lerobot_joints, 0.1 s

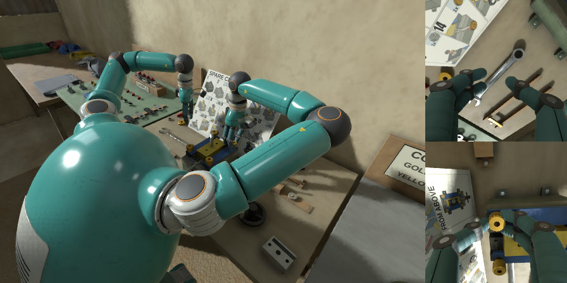R joints 130 55 -80 110 -71 88 84, 432 -54 958, 0 0 -100, -100 0 0, 13, tips 0 -16 144, 12 14 146, -12 13 145. L joints 116 79 -67 122 -71 95 -69, 418 197 962, 0 0 -100, -76 -64 0, 27, tips 0 22 145, 12 -22 146, -12 -22 147. Torso joints 380. Base. Camera -96 -437 1453, 58 54 -61, 69 -72 2
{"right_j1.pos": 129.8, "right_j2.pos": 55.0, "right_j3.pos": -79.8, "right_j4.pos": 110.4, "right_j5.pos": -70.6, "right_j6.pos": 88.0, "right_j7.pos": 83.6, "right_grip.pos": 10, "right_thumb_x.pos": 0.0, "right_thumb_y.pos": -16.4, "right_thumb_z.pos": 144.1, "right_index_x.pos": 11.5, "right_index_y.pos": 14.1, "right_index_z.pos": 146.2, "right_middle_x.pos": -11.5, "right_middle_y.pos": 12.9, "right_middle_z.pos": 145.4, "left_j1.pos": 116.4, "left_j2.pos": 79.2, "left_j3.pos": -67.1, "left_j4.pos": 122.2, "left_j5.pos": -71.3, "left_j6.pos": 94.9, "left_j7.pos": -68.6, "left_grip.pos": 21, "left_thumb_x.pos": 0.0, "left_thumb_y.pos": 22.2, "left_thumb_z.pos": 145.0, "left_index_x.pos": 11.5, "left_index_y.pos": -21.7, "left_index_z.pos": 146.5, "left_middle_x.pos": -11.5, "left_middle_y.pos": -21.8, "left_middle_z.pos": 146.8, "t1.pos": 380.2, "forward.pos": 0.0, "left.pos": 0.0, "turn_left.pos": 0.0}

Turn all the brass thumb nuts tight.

{"right_j1.pos": 130.1, "right_j2.pos": 55.1, "right_j3.pos": -79.6, "right_j4.pos": 110.5, "right_j5.pos": -70.3, "right_j6.pos": 88.2, "right_j7.pos": 83.9, "right_grip.pos": 9, "right_thumb_x.pos": 0.0, "right_thumb_y.pos": -17.4, "right_thumb_z.pos": 144.1, "right_index_x.pos": 11.5, "right_index_y.pos": 15.1, "right_index_z.pos": 146.2, "right_middle_x.pos": -11.5, "right_middle_y.pos": 13.9, "right_middle_z.pos": 145.4, "left_j1.pos": 116.4, "left_j2.pos": 79.3, "left_j3.pos": -67.1, "left_j4.pos": 122.3, "left_j5.pos": -71.2, "left_j6.pos": 94.9, "left_j7.pos": -68.5, "left_grip.pos": 22, "left_thumb_x.pos": 0.0, "left_thumb_y.pos": 21.8, "left_thumb_z.pos": 145.1, "left_index_x.pos": 11.5, "left_index_y.pos": -21.8, "left_index_z.pos": 146.4, "left_middle_x.pos": -11.5, "left_middle_y.pos": -21.4, "left_middle_z.pos": 146.9, "t1.pos": 380.2, "forward.pos": 0.0, "left.pos": -0.1, "turn_left.pos": 0.0}
